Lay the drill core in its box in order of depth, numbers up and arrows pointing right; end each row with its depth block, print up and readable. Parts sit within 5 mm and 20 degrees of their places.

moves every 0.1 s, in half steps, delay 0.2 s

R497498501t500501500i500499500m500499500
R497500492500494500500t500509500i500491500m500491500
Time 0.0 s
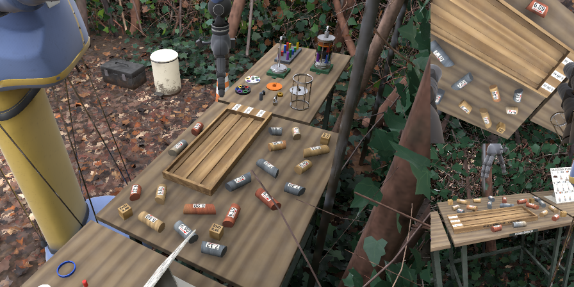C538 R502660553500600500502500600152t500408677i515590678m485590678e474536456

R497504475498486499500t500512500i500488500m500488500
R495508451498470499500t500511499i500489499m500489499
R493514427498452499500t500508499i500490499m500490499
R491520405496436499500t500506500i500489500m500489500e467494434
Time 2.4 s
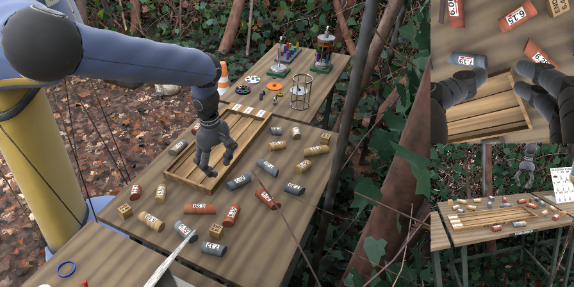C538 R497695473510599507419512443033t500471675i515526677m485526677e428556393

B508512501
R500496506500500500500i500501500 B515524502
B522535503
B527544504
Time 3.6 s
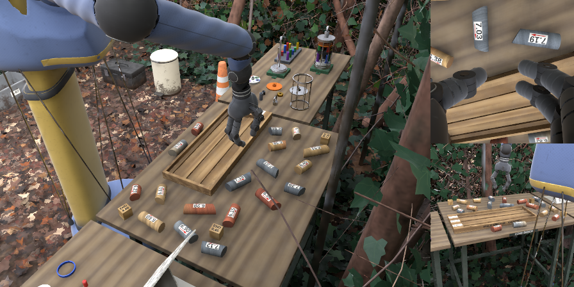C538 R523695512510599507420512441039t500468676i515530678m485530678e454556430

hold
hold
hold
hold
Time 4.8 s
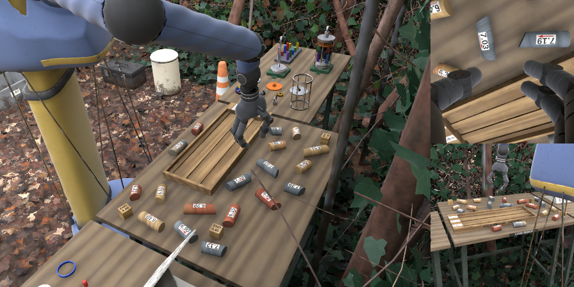C538 R530698511509599508409511460054t500461676i515538678m485538678e458558434

R537516486515600501500e493538495
R538518484515604499500e488536491
R534518483515602495500
R530522482513604494500
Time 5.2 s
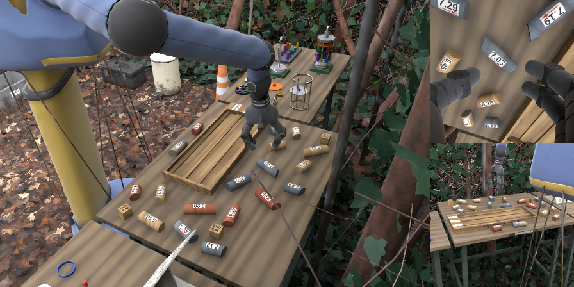C538 R539702508512599510405509529056t500460676i515539678m485538678e459565434

R527522478512602492500
R524524477509600488500e491538496
R517524477508596486500e499532504
R512524479505592487500e505534508
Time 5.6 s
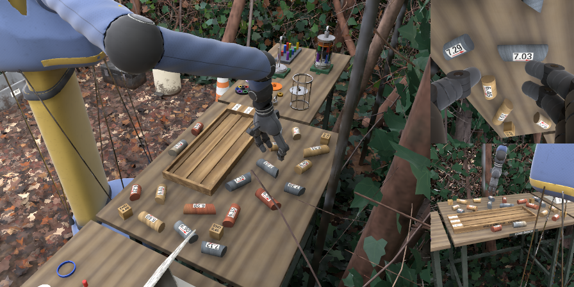C538 R547707504523597505454506589056t500460676i515539678m485538678e456573432

R502524477503588486500e510538514
R492520476499586487500e515532516
R486516475497582486500e523528524
R483512478496580488500e530532533
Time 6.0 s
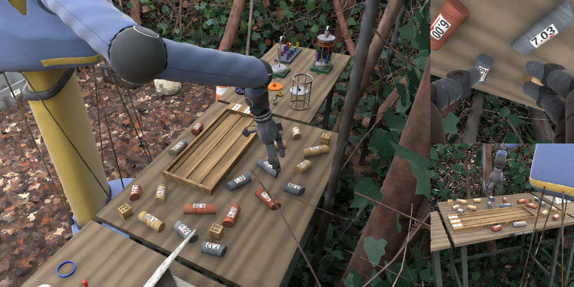C538 R549713497531595490522504597056t500460676i515539678m485538678e457580434

R483510478495578490500e536532539
R481512478493576491500e542530546
R476512474492578493500e545530551
R475510471491572495500e544520549
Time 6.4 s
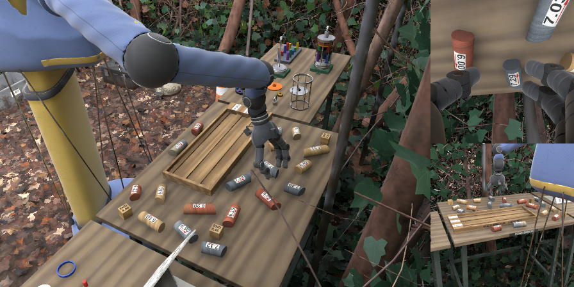C538 R546717491526592470574501567056t500460676i515539678m485538678e462586440

R470512472491556496500e542496542
R470512472493538497500e532484529
R474512477496520500500e521484519
R482510487497508501500e510490508
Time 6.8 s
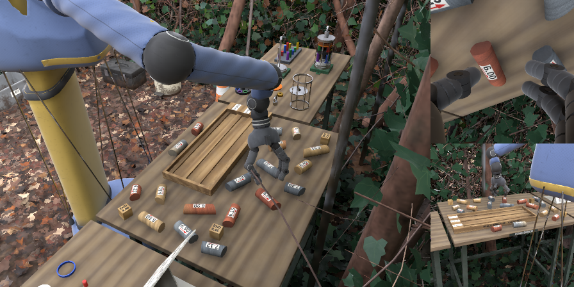C538 R540720484513589456597499526056t500460676i515539678m485538678e471589448

R491502495
R498498499
hold
hold
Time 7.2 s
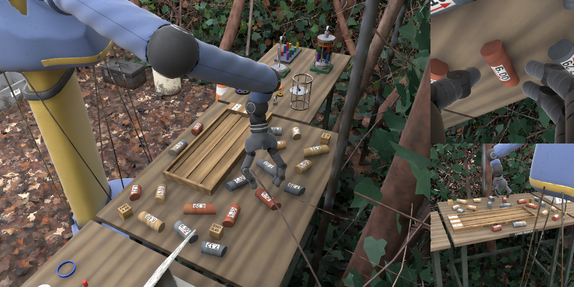C538 R537722481510588454598500520056t500460676i515539678m485538678e473586450

hold
hold
R496494505
R496492505
R499494504
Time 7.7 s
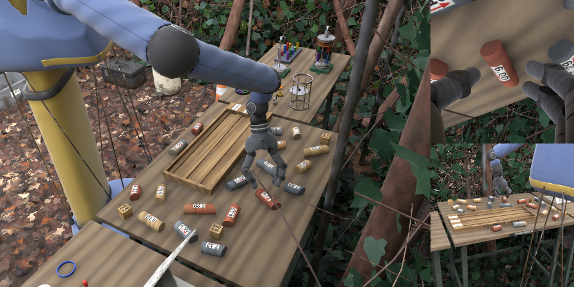C538 R538722481510588454598500520056t500460676i515539678m485538678e473586450

hold
hold
R497498501
R498508493e505494504
R499518485e510488508
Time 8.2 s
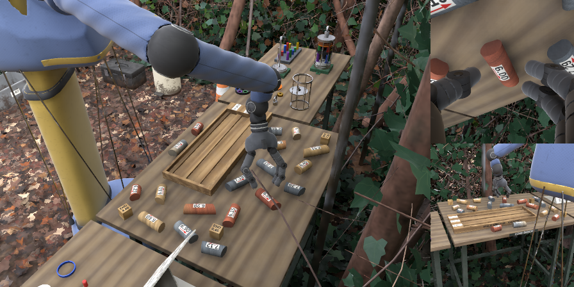C538 R537722482510588454598500520056t500460676i515539678m485538678e473586450

R501528479e506500507
R501534479
R499528485
R500518489
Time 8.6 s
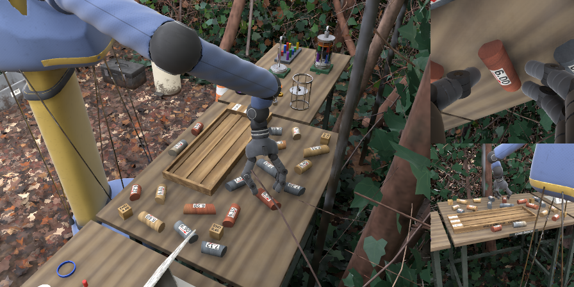C538 R538728478509588454598500520056t500460676i515539678m485538678e475584452

hold
R498500499
hold
R497496501
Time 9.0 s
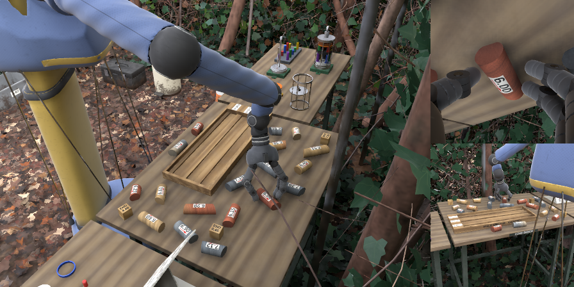C538 R538732476509588454598500520056t500460676i515539678m485538678e474587451

Rt500504500i500496500m500496500
Rt500512500i500488500m500488500
Rt500512500i500488500m500488500
Rt500512500i500488500m500488500
Rt500503499i500498499m500498499
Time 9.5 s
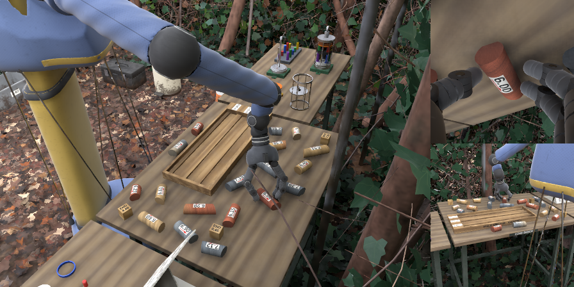C538 R538732476510588454598500520047t500465677i515534678m485534678e474587451

R499496502500502500500t500511496i500494498m500491497
R499498502t500519492i500489495m500484494
Rt500522490i500485494m500481493
R499496502t500524491i500481494m500479494
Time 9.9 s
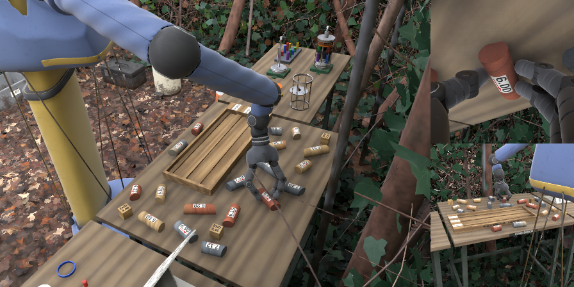C538 R538731476509588454598500519032t500472676i515525677m485528678e474587451

R508494501500508500500t500523491i500481493m500479493
R523494496500518500500i500480493m500481494
R542496490500532500500t500522491i500478492m500481494
R555496484500540500500m500482494
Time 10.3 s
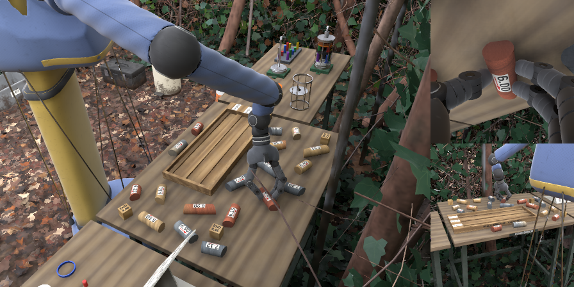C538 R539731476508588454599500517024t500477674i515525677m485523677e474587452

R562496483500544500500e542524565
R558498483500544500500e548514576
R545500487500536500500e545506573
R531502490499524497500e533510555
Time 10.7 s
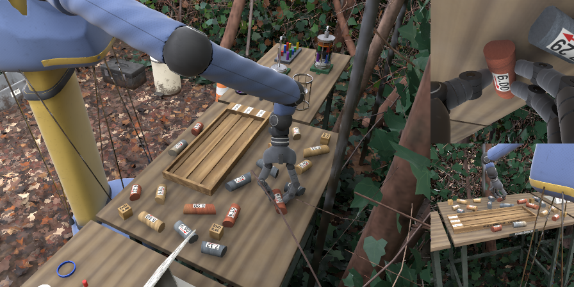C538 R550731472495588453599500489024t500477674i515524677m485522677e482591463

R515502495499510497500e515514529
hold
hold
hold
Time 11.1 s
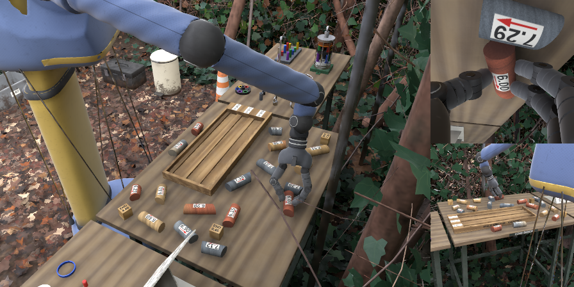C538 R557731470485588455595500469024t500477674i515524677m485522677e489592473

R500500500t500511496i500489496m500491497
Rt500501500i500499500m500499500
Rt500499500i500501500m500502500
Rt500498500i500503500m500503500
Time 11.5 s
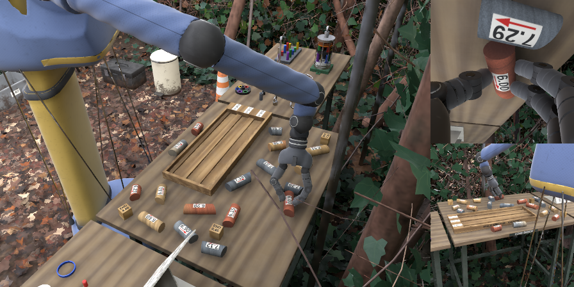C538 R558731470486588455595500470024t500477674i515524677m485522677e489592474

R497488501t500498500i500503500m500504500
R497476501
R505472508500496500500
R511476517502492501500t500498501i500502500m500503501
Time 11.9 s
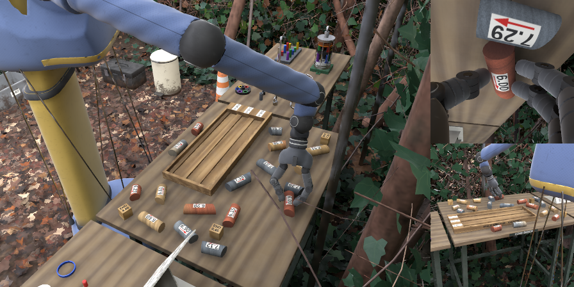C538 R558730470486588455595500470030t500473675i515527678m485525677e489591473

R518482526504476500500t500497501m500503501
R521490525506458500500t500497501i500502500m500503501
R521494525510438502500t500497501e486474469
R521492525512420502500e477462453
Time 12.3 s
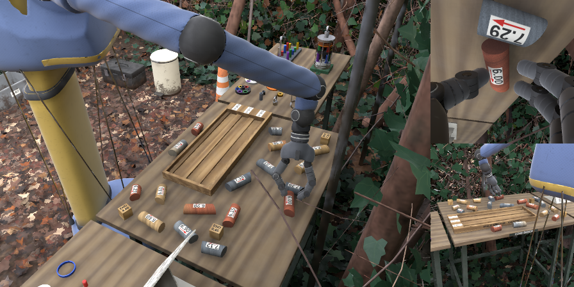C538 R561726473490589456598500479034t500472676i515529678m485528678e488588472

R519490524513410505500m500501500e471460446
R519490524514408509500e470466450
R521490523511408511500e471468457
R522490521511408511500e480468469
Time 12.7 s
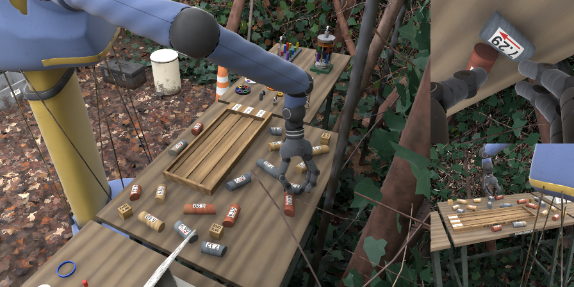C538 R566725478510592463594503534038t500469676i515530678m485529678e484579462

R512488513508408514500e484468475
R498482499505410515500e482468474
R487482489503408514500e480468473
R478486479501406513500e486468480
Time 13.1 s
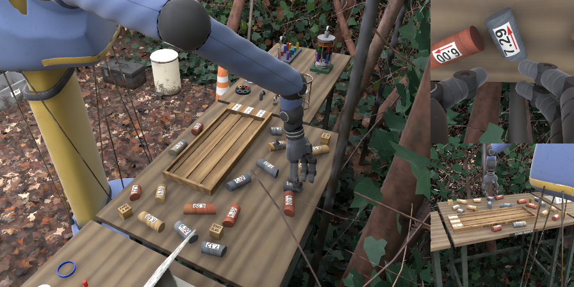C538 R571724482521596481550507586039t500469676i515530678m485530678e480571455

R473492475497406514500e497470492
R475492476492404514500e505472504
R475494476491402514500e510474512
R474496477489404511500e514470518
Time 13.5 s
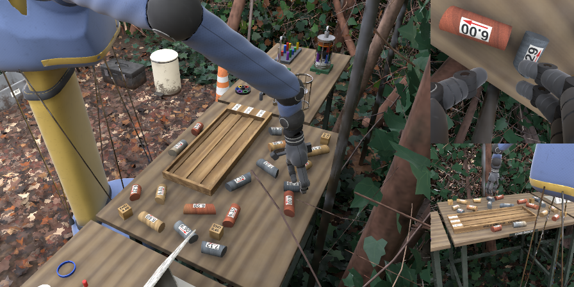C538 R567722478518598495481509598039t500469676i515530678m485530678e476562451

R475494476486412508500e507484509
R475494476488426504500e490508488
R471500476490440503500e476526472
R474500477493458502500e473530469
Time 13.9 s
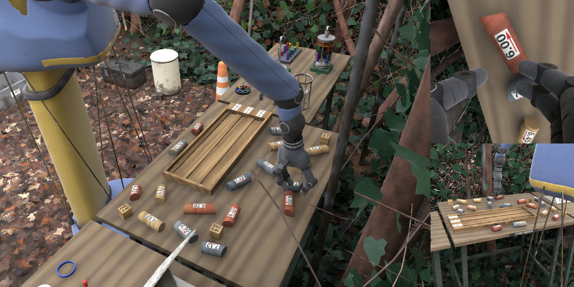C538 R562721473513599498421511561039t500469676i515530678m485530678e477555452

R480498484496478500500
R489498494497492501500e493520491
Re499516497
R499496504500500500500
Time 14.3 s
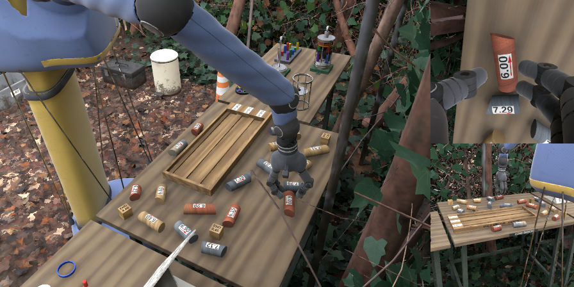C538 R557722468512599497406513531039t500469676i515530678m485530678e472558446

hold
R498496499500494500500
R498502499500480500500e495526492
R497508501500472500500
